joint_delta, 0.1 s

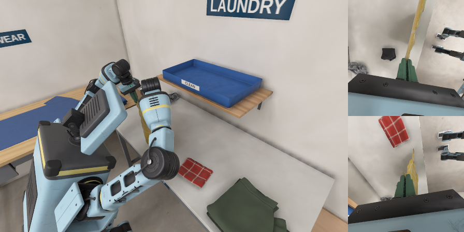R joints 162 31 -87 88 -62 102 154, 485 -129 352, 18 12 -98, -98 0 -18, 2. L joints 151 29 -71 88 110 -112 -21, 484 130 351, 17 -10 -98, -99 -1 -17, 2. Torso joints 319. Base. Camera 156 -708 860, 47 66 -59, 79 -61 -6

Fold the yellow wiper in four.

R480500488508467476490499 L477506493507469522490498 B500500500
